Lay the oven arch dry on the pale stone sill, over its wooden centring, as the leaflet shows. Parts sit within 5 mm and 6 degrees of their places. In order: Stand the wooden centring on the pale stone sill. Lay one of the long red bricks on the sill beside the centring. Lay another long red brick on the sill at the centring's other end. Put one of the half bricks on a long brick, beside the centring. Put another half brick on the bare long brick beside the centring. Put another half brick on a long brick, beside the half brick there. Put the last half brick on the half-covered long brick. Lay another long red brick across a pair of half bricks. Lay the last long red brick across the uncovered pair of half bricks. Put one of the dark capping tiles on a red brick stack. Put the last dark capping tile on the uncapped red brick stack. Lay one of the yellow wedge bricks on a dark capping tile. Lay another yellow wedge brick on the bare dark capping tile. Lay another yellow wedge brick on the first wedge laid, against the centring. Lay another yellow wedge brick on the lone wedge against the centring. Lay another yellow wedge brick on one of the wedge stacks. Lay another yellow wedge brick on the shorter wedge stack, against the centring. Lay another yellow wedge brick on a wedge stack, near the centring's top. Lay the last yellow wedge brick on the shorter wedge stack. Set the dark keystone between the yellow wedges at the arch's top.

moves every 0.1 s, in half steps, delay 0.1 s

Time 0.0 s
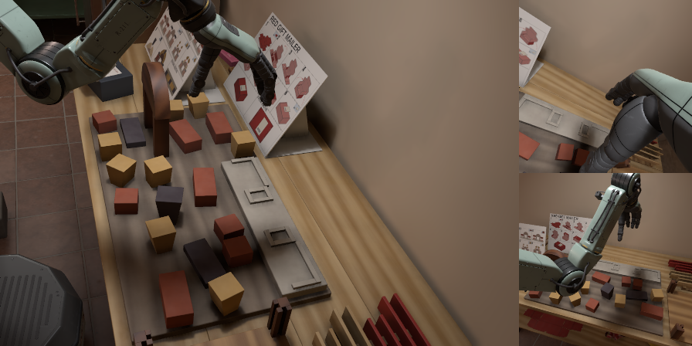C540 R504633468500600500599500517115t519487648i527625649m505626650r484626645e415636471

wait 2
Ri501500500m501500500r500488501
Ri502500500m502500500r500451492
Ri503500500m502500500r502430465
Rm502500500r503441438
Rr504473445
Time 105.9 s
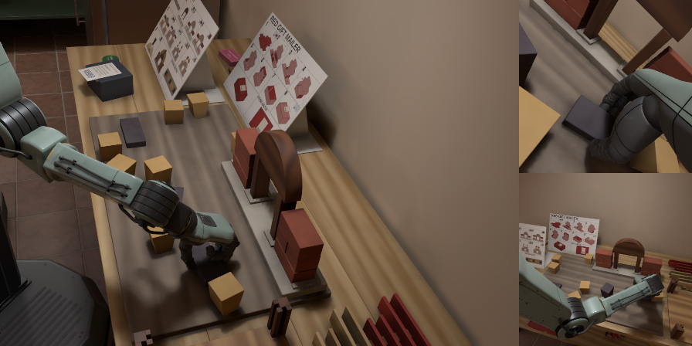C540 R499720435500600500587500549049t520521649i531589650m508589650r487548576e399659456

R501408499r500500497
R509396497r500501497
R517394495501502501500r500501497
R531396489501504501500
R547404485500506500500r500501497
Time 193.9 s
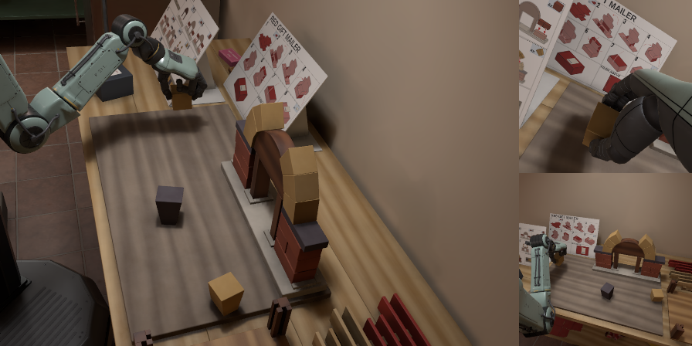C540 R471696563505599516597492524048t519521649i531589650m509589650r487549571e387685490

R537416447497500486500r500501497
R539418445497500486500
R539420445496498487500
R539420445496498487500m499486496r500502499
R542422443496500487500
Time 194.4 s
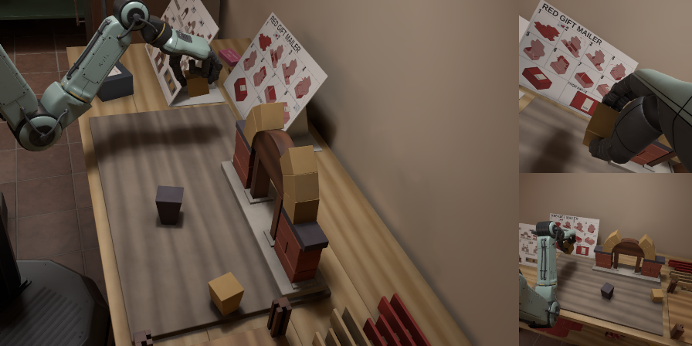C540 R482673548517598514595480525048t519521649i531589650m509589650r487550568e395683491

R543424441496500490500
R546428438494498491500
R549430436493498493500
R550434434493498496500
R552438433493498498500
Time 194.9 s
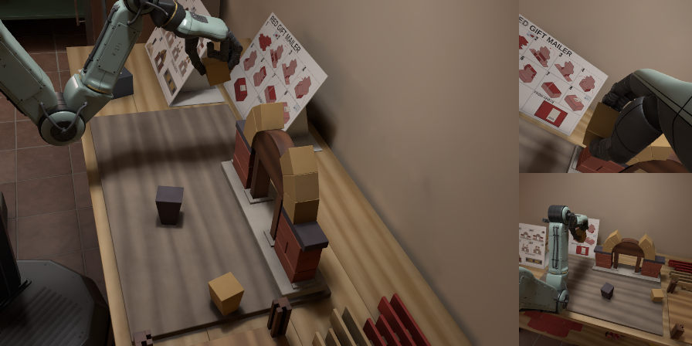C540 R495653531526596510592472527048t519521649i531589650m508589650r487552567e410677492

R555446430490498501500
R556450426490500504500
R559458423489500508500
R562464423486498511500
R563472422484498513500
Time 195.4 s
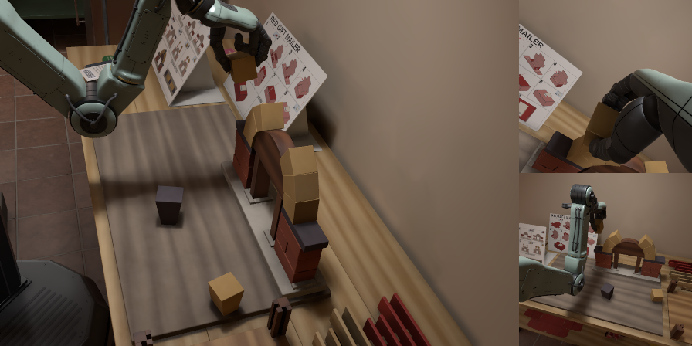C540 R511639511523597501592478531048t519521649i531589650m508589650r487552567e432665487

R565482420486500514500
R565496420486500514500
R560512424486500514500
R546540441489502511500
R530560462491502506500
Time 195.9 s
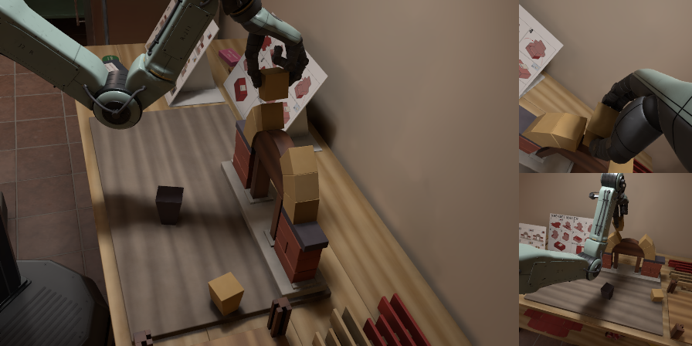C540 R528637488508599488594496534048t519521649i531589650m508589650r487552567e447651477

R513558485
R501542499499500499500
R497520503
R499506501
hold
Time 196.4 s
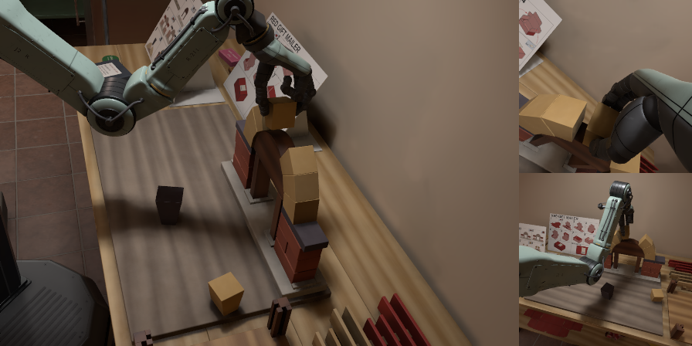C540 R532649483505599484594501534048t519521649i531589650m508589650r487552567e444655475

hold
R497508506
R494520511
R494522511
R496516507
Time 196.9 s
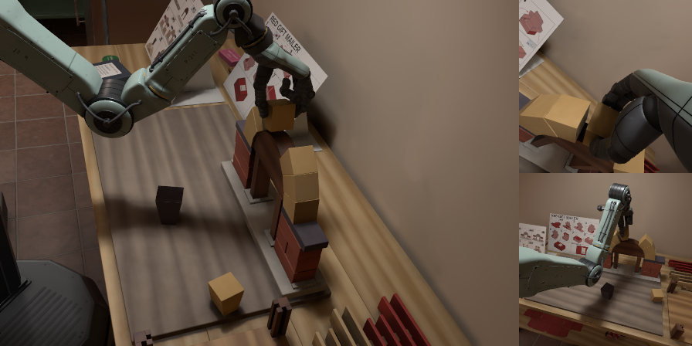C540 R532652484505599484594500534048t519521649i531589650m508589650r487552567e443657476

R497508503
hold
hold
Rt502522496i499490498m499490497
R500500500t501507499i500496499m500496499
Rt500499500i500501500m500501500
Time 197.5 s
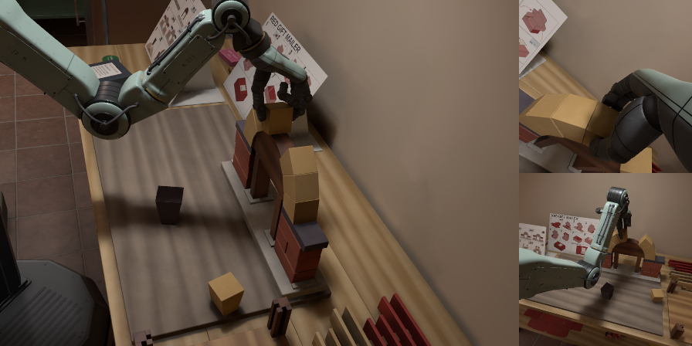C540 R531654485505599484594500534049t519521649i531589650m508589650r487552567e441658476

hold
Rm500501500
Rt499500500i500501500m500501500
Rt500498500i500503500m500503500
Rt500494500i500507500m500507500r500498503
Rt500491500i500509500m500509500r500497507
Rt500493500r500497508
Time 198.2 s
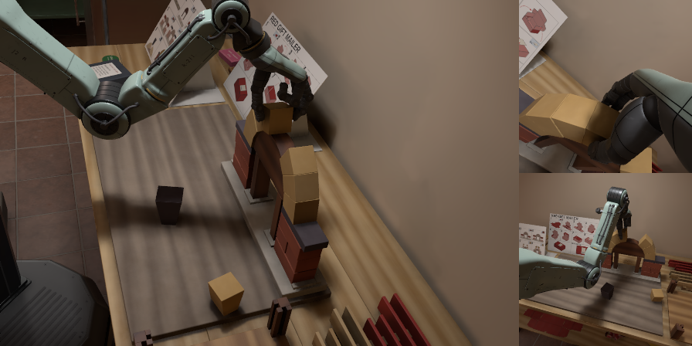C540 R531654485505599484594500534061t520515649i531596650m508596650r487551569e441658476

Rt500497500r500498507
Rr500500505
Rr500500504
hold
hold
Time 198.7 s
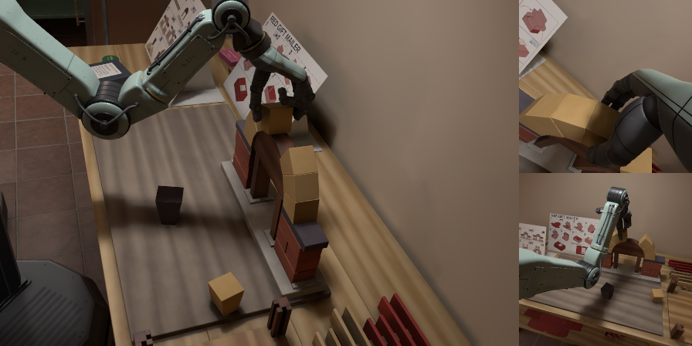C540 R531654485505599484594500534071t519511649i531600650m508601650r487548579e441658476

hold
R500480500500504500500
R500458500499508499500
R500432500499514499500
R497416497497520500500t500499500i499502500m500501500
R495418486496524496500
